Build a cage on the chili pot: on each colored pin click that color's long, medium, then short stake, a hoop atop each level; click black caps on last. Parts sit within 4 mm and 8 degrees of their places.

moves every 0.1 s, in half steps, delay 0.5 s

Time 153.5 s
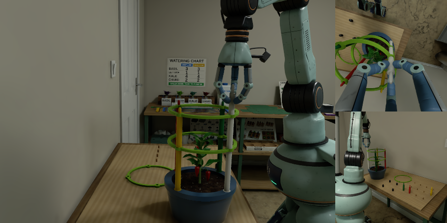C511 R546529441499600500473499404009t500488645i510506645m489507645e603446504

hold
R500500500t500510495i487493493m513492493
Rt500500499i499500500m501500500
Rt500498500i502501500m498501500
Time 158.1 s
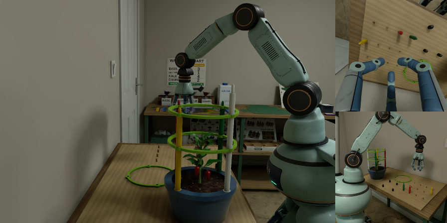C511 R521569592500600499480499402034t500475647i522513647m479513647e580460544

R490560557
R494550535
R497536518502498500500
R499518506
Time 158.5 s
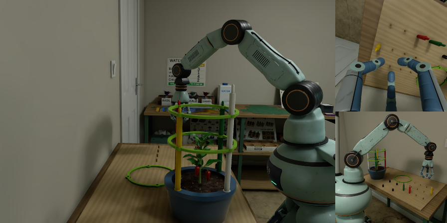C511 R518582612500600499481499402034t500475647i522513647m479513647e573473559

R498506502502500500500
hold
hold
R500516500
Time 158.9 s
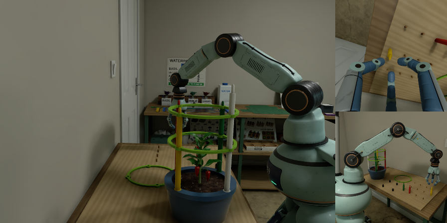C511 R517594623500600499481499402034t500475647i522513647m479513647e568486569

R500534500
R500552500
R500560500t500501500i499499500m501499500
R500556500t500504499i495497498m505496498
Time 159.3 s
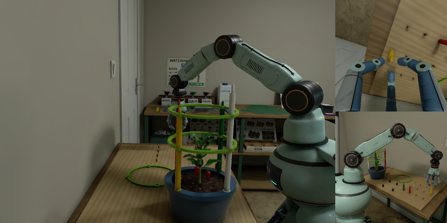C511 R516595623500600500482500402034t500475647i522513647m479513647e568488569

R500540500t500505500i496498500m504497500
R500520500i497498500m502498500
R500508498t500507497i492495496m509495496
Rt500504500i497498500m503498500
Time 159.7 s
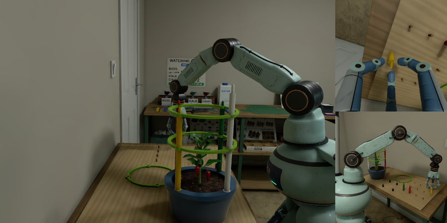C511 R516605623500600500482500402034t500475647i521513647m479513647e565493572

R500500500t500503501i498499501m503499501
Rt500501502
Rt500503501i498499501m502499501
Rt500506498i493496497m507496497
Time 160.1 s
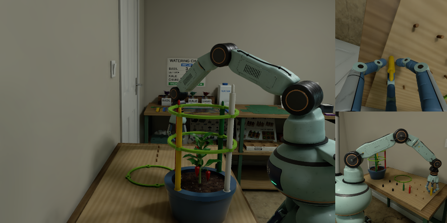C511 R516611623500600500482500402024t500480646i518510646m482510646e564496573

Rt500514493i483490490m517490490
Rt500518490i479487486m522487485
Rt500514493i483490490m518489489
R500496500t500512494i486492492m515491491
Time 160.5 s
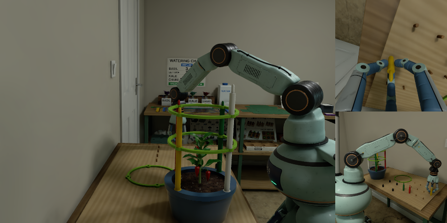C511 R516611623500600500482500402016t500484647i514508646m486508647e564497573

R500482500t500507497i491495496m509494495
R501462496i492495496m508495495
R498438477t500507497i492496496m508495496
R492420456t500507497i493496496m507495496
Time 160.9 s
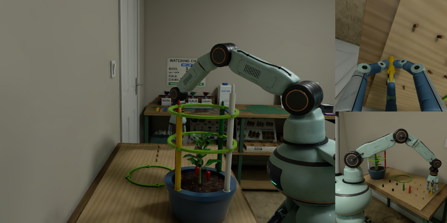C511 R516611623500600500482500402010t500487646i512507645m489507646e564497573

R487420437t500506497
R485426426t500507497m508495496
R486430420t500507496i492495496m509495495
R485432414t500508496i491495495m510494495
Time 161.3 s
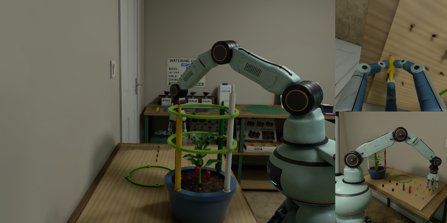C511 R516605622500600500482500402011t500486646i512507646m489507646e565494572

R485436412m509494495
R487438412i490494495m510493494
R486440410t500509496m511493494
R486442408
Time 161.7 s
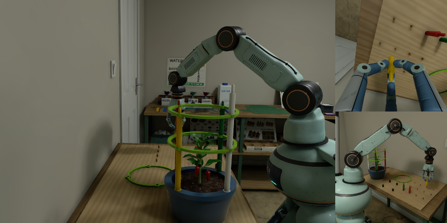C511 R513586606500600500482500402011t500486646i512507646m489507646e569476558

R486442408
R486442408
R488444406t500508496i491494495m510493494
R488446406m509494495
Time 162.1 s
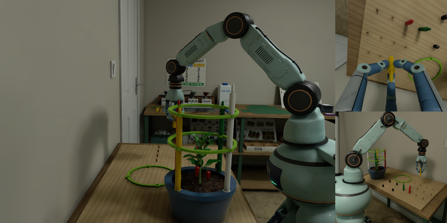C511 R510574589500600501482500402011t500486646i512507646m489507646e572468548

R489448404
R489448404i492495495
R489448404
R491450405
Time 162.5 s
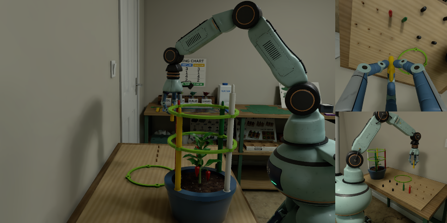C511 R507559566500600501482501402011t500487646i512507646m489507646e579458534

R491452405i491495495
R493452403i490494495m510493494
R493452403t500509496
R493454403
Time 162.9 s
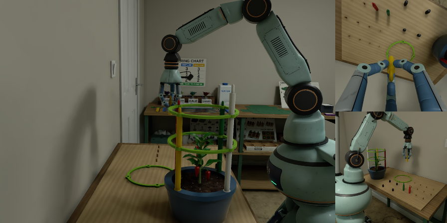C511 R505549547500600501482501402011t500486646i512507646m489507646e583455527

R493456401
R495456402
R496458400
R498460400t500508496i491495495m509494494
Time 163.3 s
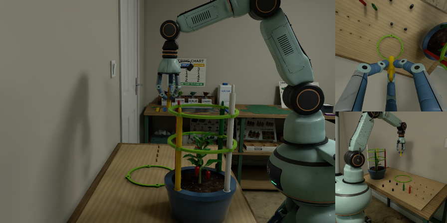C511 R503537523500600501482501402011t500487646i512507646m489507646e587452519

R500462398
R500462398t500507496i492495496m508494495
R502464397t500508496i491494495m509493495
R504468397t500509495i490493494m511493494
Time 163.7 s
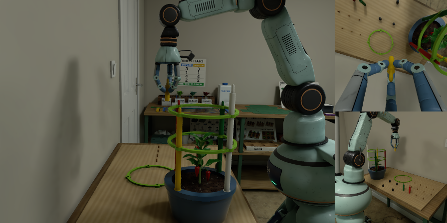C511 R501527501500600501482501402011t500487646i512507646m489507646e587452513

R506472397t500511495i488493493m512492493
R511476396m513492492
R515486397t500511494i488492493m513491492
R518496398
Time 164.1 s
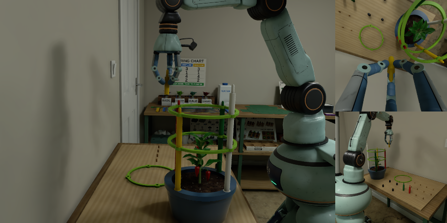C511 R501519481500600501482501402011t500486646i512507646m488507646e585453508

R522514414
R522532437
R515536464
R507530485t500512494i486492492m514491492
